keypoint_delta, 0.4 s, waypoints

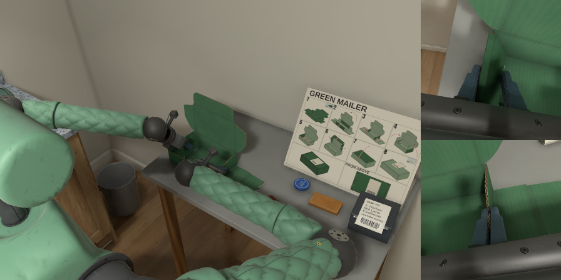R -27 973 1030, 52 57 64, 78 0 -63, 3. L -167 968 1182, 44 77 47, 74 -1 -67, 34. Base. Camera 1007, -5 63 78, 100 7 0

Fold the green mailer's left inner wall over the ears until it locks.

R500501500503500497497500502 L499506500496500504503500497 B500500500
